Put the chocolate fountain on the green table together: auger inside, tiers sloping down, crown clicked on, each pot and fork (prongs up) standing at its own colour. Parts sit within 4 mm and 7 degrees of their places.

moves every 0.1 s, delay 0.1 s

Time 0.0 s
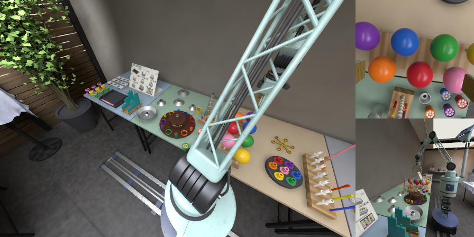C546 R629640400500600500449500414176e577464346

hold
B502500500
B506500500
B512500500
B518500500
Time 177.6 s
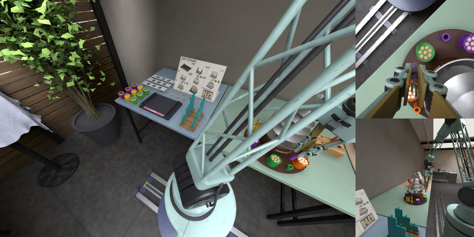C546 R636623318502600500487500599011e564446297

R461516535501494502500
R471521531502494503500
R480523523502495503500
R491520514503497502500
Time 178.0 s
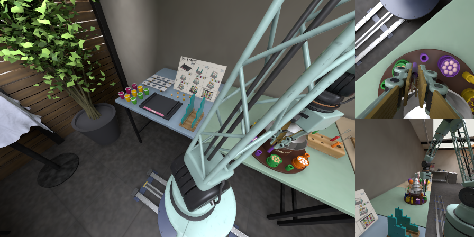C546 R619629331502600498478503597011e560446304

R496514506502498501500
R499507502
R500503501
hold
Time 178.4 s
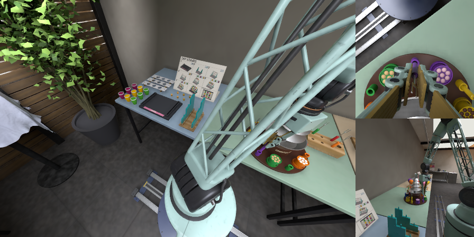C546 R616635335500600500474500597011e565448308

hold
R501504500
R500509500
R500512500
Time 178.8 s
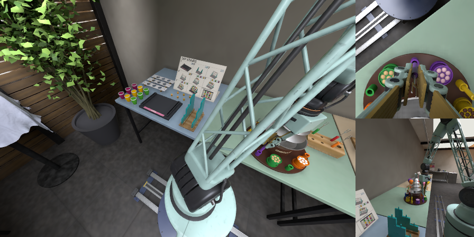C546 R617636335500600500474500597011e566448309

R500512500
R500515500
R500518500
R500516500
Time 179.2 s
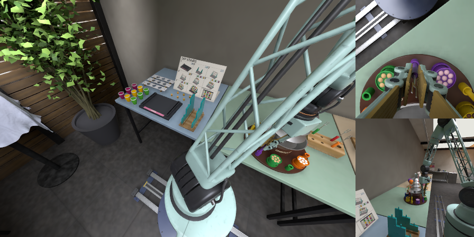C546 R617642335500600500474500597011e571451311

R500510500
R500504500
hold
hold
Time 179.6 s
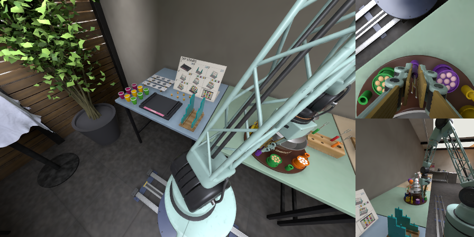C546 R617646335500600500474500597011e576453314

R500500500500500500525
hold
hold
hold
hold
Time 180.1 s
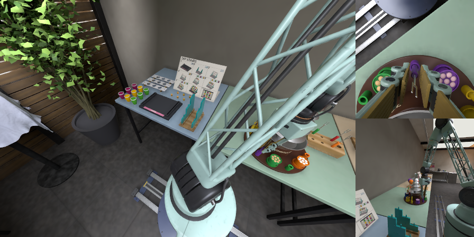C546 R617646335500600500474500597028e576453314

hold
hold
hold
R500493500
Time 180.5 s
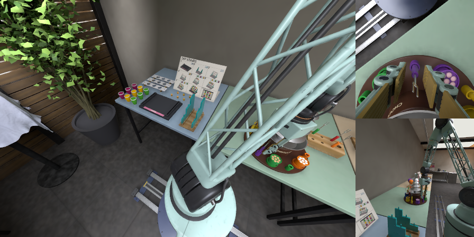C546 R617646335500600500474500597036e576453314

R500483500
R500467500500499500500
R502455501500498500500
R505447500500497500500
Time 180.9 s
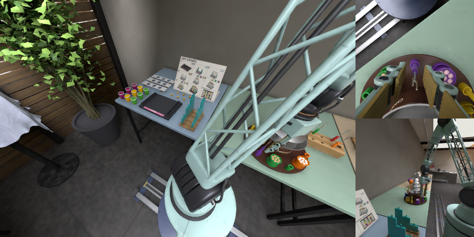C546 R617639335500600500474500597036e569449310

R510446499500496501500
R515448496500496501500
R520450492500495501500
R526454487499495501500
